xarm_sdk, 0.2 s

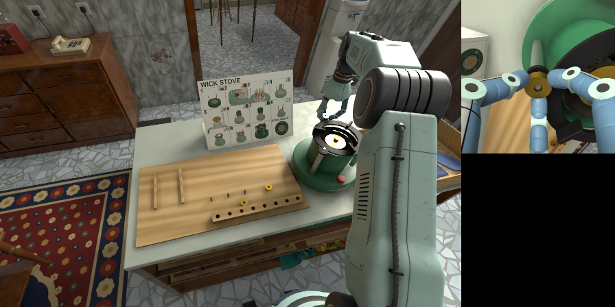R 575 -291 1029, -1 0 -100, -98 18 1, 22, tips 0 -19 146, 17 9 146, -16 10 146. Base. Head -12 50. Camera 47 194 1534, 63 -13 -77, -21 -98 0
arm.set_servo_cartesian([574.8, -290.7, 1028.7, 179.3, 0.1, -100.2])
arm.set_gripper_position(129)
arm.move_thumb(0.0, -18.5, 146.3)
arm.move_index(16.8, 9.3, 145.9)
arm.move_middle(-15.6, 10.0, 145.7)
base.move(0.0, 0.0, 0.0)
head.move(-12.1, 49.9)

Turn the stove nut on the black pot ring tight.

arm.set_servo_cartesian([574.9, -289.8, 1029.7, 179.3, 0.0, -102.9])
arm.set_gripper_position(139)
arm.move_thumb(0.0, -20.6, 146.4)
arm.move_index(18.8, 10.8, 145.9)
arm.move_middle(-17.6, 11.5, 145.7)
